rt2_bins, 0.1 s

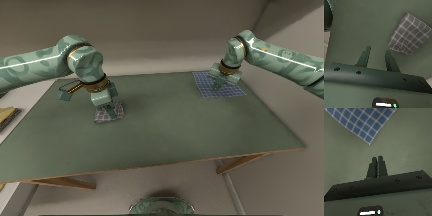R 599 -257 906, 17 -3 -99, -57 -82 -7, 5. L 456 194 921, -1 0 -100, 90 43 -1, 40. Base. Head 0 50. Camera 194 0 1252, 64 0 -77, 0 -100 0

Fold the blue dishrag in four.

0 134 128 122 129 131 127 238 128 128 128 128 128 128 162 128 128 128 128 128
